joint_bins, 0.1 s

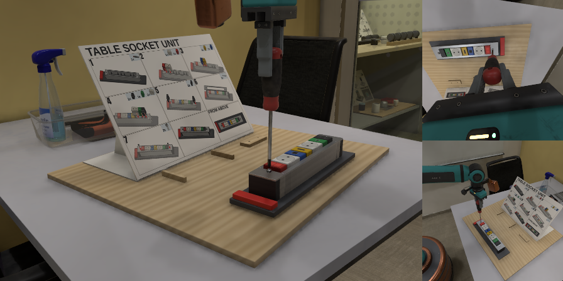R joints -10 -1 97 0 84 -30, 643 99 247, 0 0 -100, -63 77 0, 31. Camera 61 414 335, 90 -32 -30, -35 -94 -3

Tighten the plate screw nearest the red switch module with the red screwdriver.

128 128 128 128 128 86 1
